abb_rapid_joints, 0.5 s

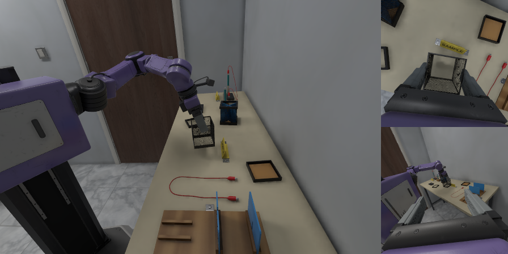R joints 148 104 44 132 2 -68 133, 352 -173 301, 2 100 -7, 100 -3 -4, 94. L joints 64 116 119 130 57 94 35, 359 496 126, 22 22 -95, 70 -72 0, 80. Torso joints 663. Base. Camera 749 7 444, -60 65 -47, 76 64 -9
T_ROB_R: MoveAbsJ [148.1,103.9,43.7,132.2,1.9,-68.3,132.9], vmax, fine, tool0;
T_ROB_R: g_MoveTo 94.0;
T_ROB_L: MoveAbsJ [64.3,115.7,118.7,129.8,57.4,93.8,34.9], vmax, fine, tool0;
T_ROB_L: g_MoveTo 79.8;
Set_torso [662.8];
Set_base [0.0,0.0,0.0];

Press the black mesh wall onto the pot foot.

T_ROB_R: MoveAbsJ [148.0,104.0,43.7,132.1,1.9,-68.4,132.9], vmax, fine, tool0;
T_ROB_L: MoveAbsJ [68.4,86.5,128.1,113.2,36.1,122.6,23.2], vmax, fine, tool0;
T_ROB_L: g_MoveTo 69.8;
Set_base [-0.1,0.0,0.0];
